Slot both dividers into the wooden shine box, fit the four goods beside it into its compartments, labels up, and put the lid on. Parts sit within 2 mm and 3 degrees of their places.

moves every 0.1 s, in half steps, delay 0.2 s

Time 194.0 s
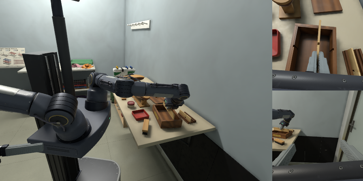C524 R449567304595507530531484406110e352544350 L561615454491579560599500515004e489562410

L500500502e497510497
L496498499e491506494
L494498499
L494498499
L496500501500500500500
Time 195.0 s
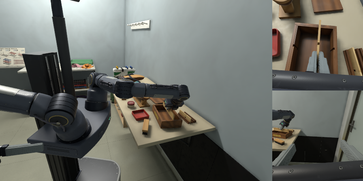C524 R449567304595507530531484406110e352544350 L561616454491579560599501515004e489563410

hold
hold
L500512502498500500500
L500524500
L498530502
L498530500
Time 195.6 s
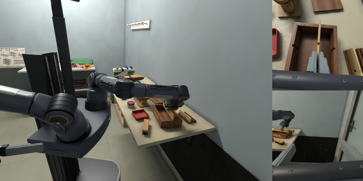C524 R448567304595507530531484406110e352544350 L561617454491580560599500515004e489564410

L500528502
L500524502498500500500
L498518502
L498512502500500500512
hold
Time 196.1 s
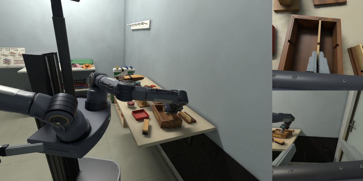C524 R449567304595507530531484406110e352544350 L561625454491580559599501515004e490567410

hold
hold
hold
L500496500
L500494500
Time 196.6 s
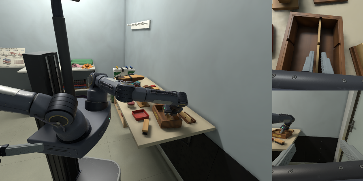C524 R449567304595507530531484406110e352544350 L561627454491580560599501515016e490568410

hold
hold
hold
L497476503
L497452503e496480499
L502442502498504502500e496476501
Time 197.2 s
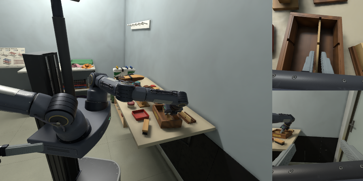C524 R449567304595507530531484406110e352544350 L561626454491580560599501515016e490568410

L503446503495508505500
L503464503490516510500
L505480503486526515500
L505490503484530517500
L503490503484532517500
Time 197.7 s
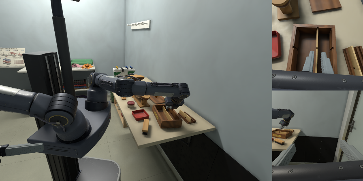C524 R449567304595507530531484406110e352544350 L562614454491582557600505508016e490560411

L505490503484532515500
L505492503484532515500
L507494504484532515500
L507494504485534513500
L507494504485534513500
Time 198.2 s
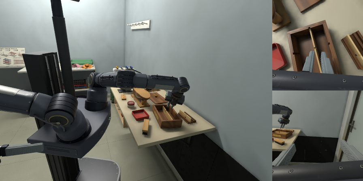C524 R449567304595507530531484406110e352544350 L563612455494588547596519478016e490551414

L509494504485534511503e506476518
L509494504485534511500e506480518
L509496504485534511500
L511496506486534509500
L513496507486536507500
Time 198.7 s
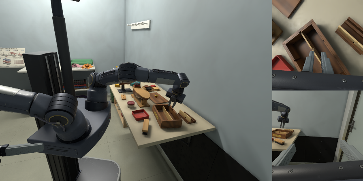C524 R449567304595507530531484406110e352544350 L566611455496593538584524450016e492544419

L511498506486536507500
L513500507486536507500
L513498507486536507500
L515498507487536505503
L513500507487536503500e511488523
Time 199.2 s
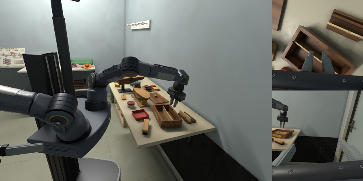C524 R449567304595507530531484406110e352544350 L569610456499597525558521421019e495538426

L513500505487536503500
L513498505487536501500
L515498507487536501500
L512500509487536501500
L513498507488536499500
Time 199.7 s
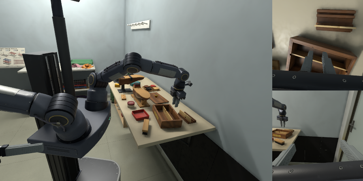C524 R449567304595507530531484406110e352544350 L573610457502599513528512405022e498534433

L513498507488536497500
L515498507490536498500
L515498507490536498500
L513498507488538497500e512496529
L513498507489538495500
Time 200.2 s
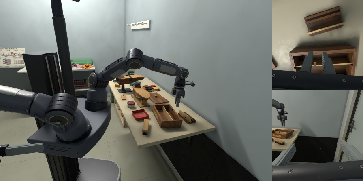C524 R449567304595507530531484406110e352544350 L577610459505600502494502400022e501531442

L513498507489536495500
L515498507489536494500
L515500507490538492500
L515498507490538492500
L513496507490536492500
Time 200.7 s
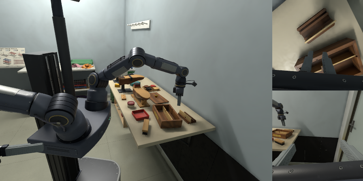C524 R449567304595507530531484406110e352544350 L581610460507599490462493408022e504530450

L513498507490536490500
L513498507490536490500
L513498507490536490500
L513498507490536488500e509506524
L513498505491536486500
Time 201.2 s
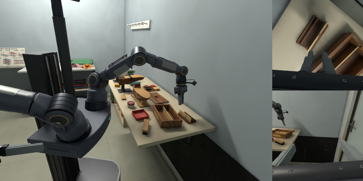C524 R449567304595507530531484406110e352544350 L585610461510597478432490427022e506529460

L511500505491534486500
L510500502491534486500
L510504500493532484500
L509512496495526487500
L505518495496518491500
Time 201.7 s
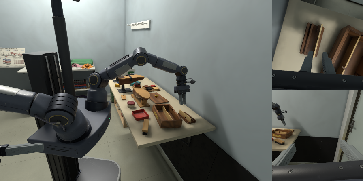C524 R449567304595507530531484406110e352544350 L589610462512593466412495454022e509531467

L503516495
L501508496
L498502500498500500500
L498500502
L497500503500500500500
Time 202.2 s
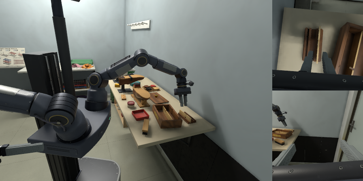C524 R449567304595507530531484406110e352544350 L591613461514591462406500466022e510533469

hold
L500502500
L500520492
L501540484
L504550480
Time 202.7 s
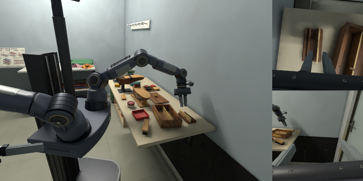C524 R449567304595507530531484406110e352544350 L590614461514591461406500467022e510533469

L506550481
L505540485
L502528490
L501514494
hold
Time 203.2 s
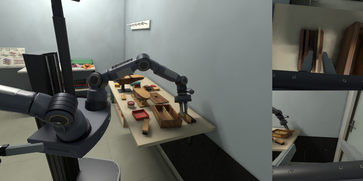C524 R449567304595507530531484406110e352544350 L592626456514591462406500467022e514539468

hold
L498496502500500500478
hold
hold
hold
hold
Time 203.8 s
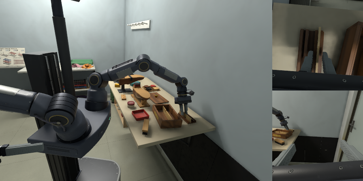C524 R449567304595507530531484406110e352544350 L592627455514591462406500467022e514540467

hold
hold
hold
L500476502e495492493
L500454502500498500500
L498440502500494500500
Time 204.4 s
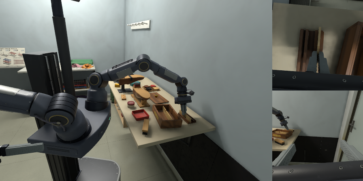C524 R449567304595507530531484406110e352544350 L592627455513591462406500467004e514540467

L495444503500488500500
L493450503500478500500
L487462503500468500500
L479468504500462500500
L470474506500460500500
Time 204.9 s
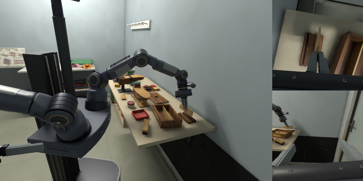C524 R449567304595507530531484406110e352544350 L591614455518591464411500455004e510533465

L466478505500462500500e455454470
L464484504500462500500
L460488506500462500500
L459492507500462500500
L459496507500462500500
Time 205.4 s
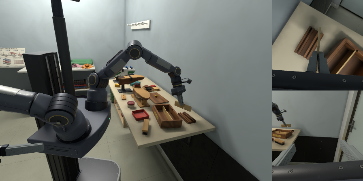C524 R449567304595507530531484406110e352545350 L584608456530591472432500427004e499520459

L460498506500462500500
L458500505500462500500
L457498507500462500500e460484458
L457498507500462500500
L457500507500462502500
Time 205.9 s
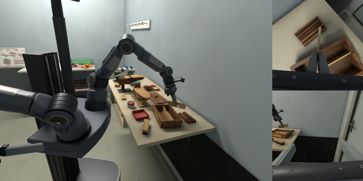C524 R449567304595507530531484406110e352544350 L573607458538591484461500408004e488512452

L457500507500462502500
L457500507500464500500
L457502507502462500500
L461504508502464500500
L472514506500472500500
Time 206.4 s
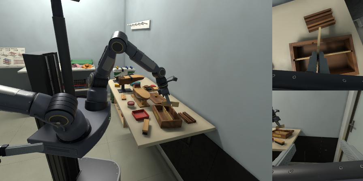C524 R448567304595507530531484406110e352544350 L562607459541591498495500400004e477510441

L483524504500480500500e497518469
L493524505500490500500e505516479
L498514502
L500506502
L500502502
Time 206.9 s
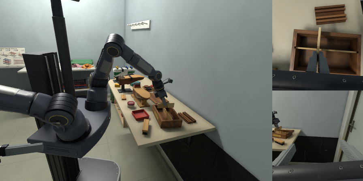C524 R448567304595507530531484406110e352544350 L556612460540591506514500401004e474513431

hold
hold
L498512502499498504500
L496524501498498508500
L496522501498500508500
L498512502
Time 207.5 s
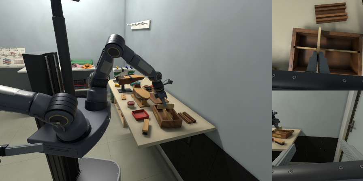C524 R448567304595507530531484406110e352544350 L556614460539592506515500401004e475514431

L497508505
L496506507500498500500
L497504503500500500500
L500502498
L503502497500502500500
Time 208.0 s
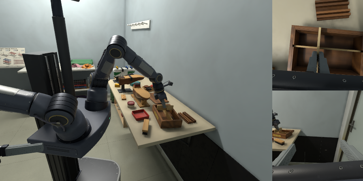C524 R448567304595507530531484406110e352544350 L556616460536593505515500401004e477515432

L503500497
L502498498
L500500502
L500502502
L500504502498500498500
hold
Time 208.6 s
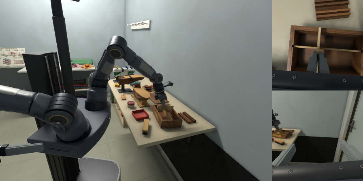C524 R448567304595507530531484406110e352544350 L556617460536593506515500401004e477516431

L498502502
hold
hold
hold
hold
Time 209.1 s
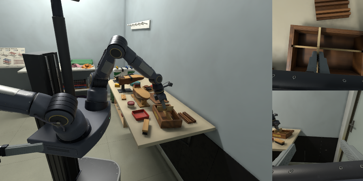C524 R448567304595507530531484406110e352544350 L556617460537593505515500401004e477515432

hold
L502500502
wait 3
L500504502500500498500
L500508502501500496500
L500512502
L500516502
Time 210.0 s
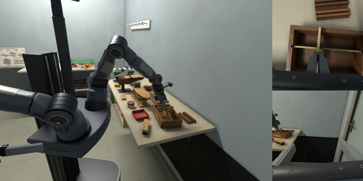C524 R448567304595507530531484406110e352544350 L556618460537593505515500401004e478515432

L500516502
L500514502
L500508502
L500506502
hold
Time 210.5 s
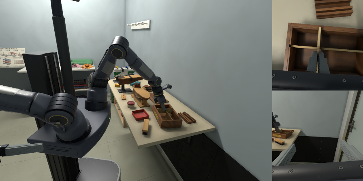C524 R448567304595507530531484406110e352544350 L556622460539592506515500401004e479516433

L500504502
hold
L500504502
hold
L500504502
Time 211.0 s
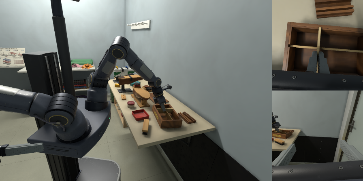C524 R448567304595507530531484406110e352544350 L556623460539592506515500401004e480516433

hold
hold
hold
L500510502500500498500
L500520502
L500520502
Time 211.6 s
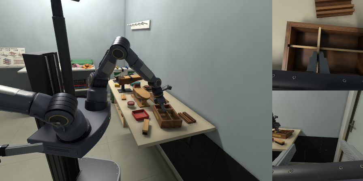C524 R448567304595507530531484406110e352544350 L556623460539592506515500401004e480516433

L500512502498500500512
hold
L500504502
hold
hold
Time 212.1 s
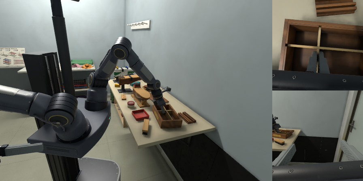C524 R448567304595507530531484406110e352544350 L556626460540591506515500401008e483517435

L500496502
L500494502
hold
hold
hold
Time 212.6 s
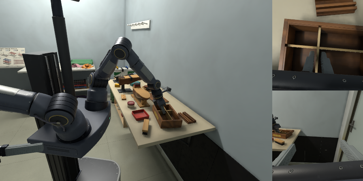C524 R448567304595507530531484406110e352544350 L556626460539592506515500401016e483517435

L499476504e483498486
L499452504e469490483
L497434505
L492428517500500502504
L480432545501502504500
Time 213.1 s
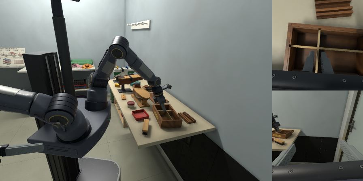C524 R449567304595507530531484406110e352544350 L556622460540592505515500401016e479516433

L468440573501502506507
L459454591501502506500e481462551
L456464599501502506504e486466554
L453472600500504508500e489470559
L453472600500504508504
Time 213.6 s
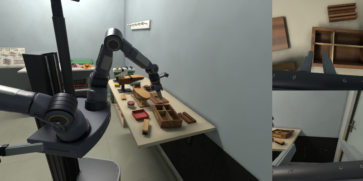C524 R448567304595507530531484406110e352544350 L549604476536593505513500401027e471507441

L453472602501502506500
L454470598501502506504
L453470600501502506500
L453472600500502508503e493486550
L454474598500502508500e498490547
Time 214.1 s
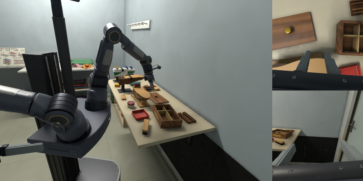C524 R448567304595507530531484406110e352545350 L536597502530595504510501400035e467499457

L453474600501502506504e495492552
L449476601501502506500
L446480599500502508500
L446482599500502508500
L444484598501504506500
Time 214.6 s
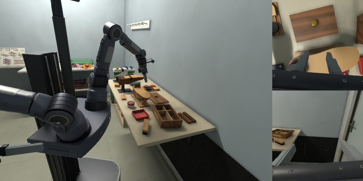C524 R448567304595507530531484406110e352545350 L524590527525597503507501400042e465496472

L443486594501504506500
L441490593501502506500e496506554
L439492593501502506500e503510552
L436494595500502508500
L435498590500502508500
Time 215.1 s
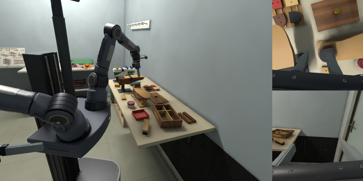C524 R448567304595507530531484406110e352544350 L511587550520598502505501400042e462496488

L433500592501502506500
L430500593501504506500
L433500590501504506500
L433502592501502506500e542544562
L429504591500502508500
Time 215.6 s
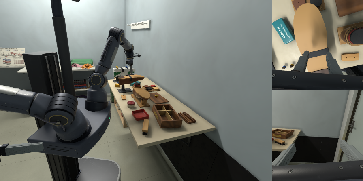C524 R448567304595507530531484406110e352545350 L493586574514599502501501400042e467501502

L427512582498502508500
L420522575500502508500
L414540555500504508500
L413558532500504508500
L419572507500504508500e502526529
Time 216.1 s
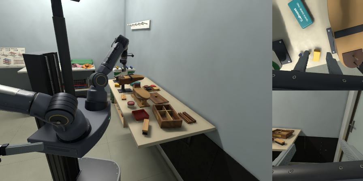C524 R448567304595507530531484406110e352544350 L473589598506600500498501400042e474514520

L432578485500504508500e505518515
L451574479e506514511
L469564483
L488540491500500502500
L497516495
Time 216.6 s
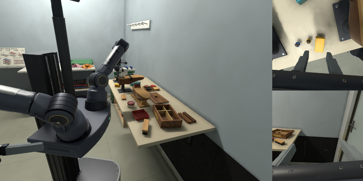C524 R448567304595507530531484406110e352545350 L455608598501600500495500400042e474521528

L500502500
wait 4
L500498498
L503498497
hold
hold
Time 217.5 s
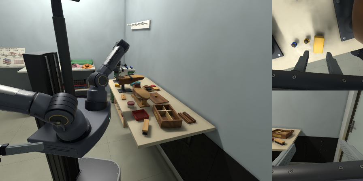C524 R448567304595507530531484406110e352544350 L454612598500600500495500400042e475522529

hold
L501524496
L501548496
L501560496
L503558497
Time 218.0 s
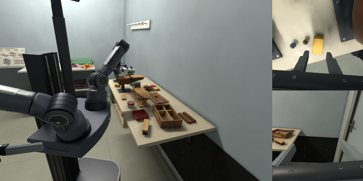C524 R448567304595507530531484406110e352544350 L454615597500600499495499400042e475522529

L503546497
L500532498502500500500
L500516500e507512504
hold
hold
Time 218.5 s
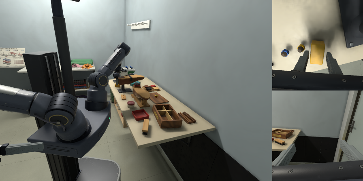C524 R448567304595507530531484406110e352544350 L455627596500600500495500400042e477528533

L500498500500500500478
hold
hold
hold
hold
hold
